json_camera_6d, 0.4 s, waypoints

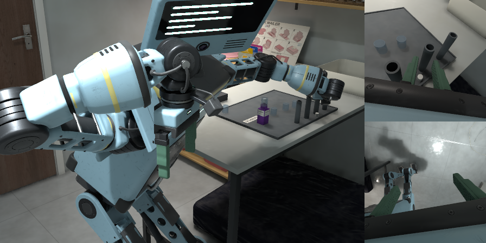R -9 75 830, 0 92 40, -43 36 -83, 110. L 629 -107 1860, 5 12 99, 100 3 -5, 29. Base. Camera 736, 0 -92 -40
{"right": {"position": [-0.009, 0.075, 0.830], "rotation": [0.902, 0.170, -0.396, -0.431, 0.357, -0.829], "gripper": 0.110}, "left": {"position": [0.629, -0.107, 1.860], "rotation": [0.032, -0.992, 0.119, 0.998, 0.026, -0.054], "gripper": 0.029}, "base": [0.000, 0.000, 0.000]}

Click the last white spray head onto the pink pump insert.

{"right": {"position": [-0.009, 0.075, 0.831], "rotation": [0.902, 0.170, -0.396, -0.431, 0.357, -0.829], "gripper": 0.110}, "left": {"position": [0.629, -0.074, 1.874], "rotation": [0.028, -0.992, 0.119, 0.999, 0.022, -0.046], "gripper": 0.029}, "base": [0.000, 0.000, 0.000]}
